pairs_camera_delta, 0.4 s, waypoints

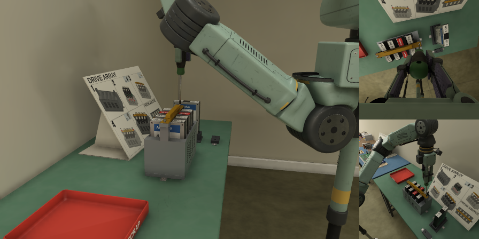R 6 -205 943, -1 95 32, 45 -28 85, 31. Base. Camera 385, 1 -96 -27

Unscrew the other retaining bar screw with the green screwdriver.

position x=+0 y=+1 z=+3 rotation rx=+0.4 ry=-52.9 rz=-18.1 grip=-30 | base forward=+0 left=+0 turn_left=+0.0
